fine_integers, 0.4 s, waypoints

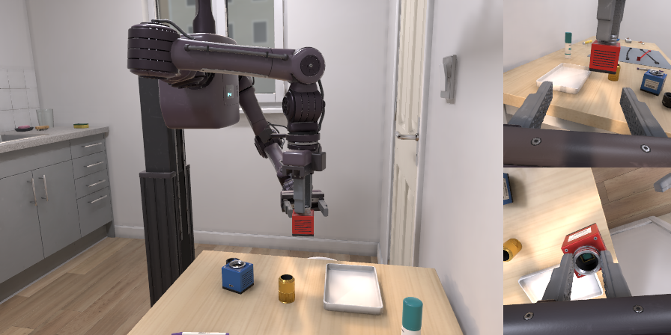R 407 -407 938, 0 0 -100, 23 97 0, 29. L 403 -284 882, 27 -96 0, -96 -27 0, 74. Camera 507 -1215 1187, -25 95 -20, 97 25 -3
40700,-40731,93816,3674,31186,-40,2879,40330,-28414,88197,14074,-10655,14095,7400

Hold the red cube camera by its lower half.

40926,-32039,93603,1554,31401,-12,0,40402,-28348,88208,14076,-10653,14098,7400
